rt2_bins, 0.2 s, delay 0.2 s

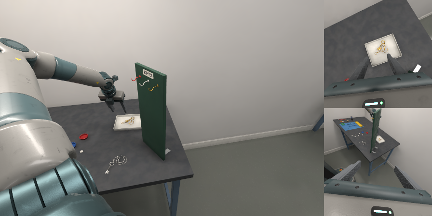R 640 -38 1311, -8 77 -63, 99 16 7, 128. L 476 798 1000, 31 25 -92, 62 -78 0, 70. Camera 118 65 1542, 58 58 -57, 71 -71 0

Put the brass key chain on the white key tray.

0 128 128 128 128 128 128 0 128 128 128 128 128 128 116
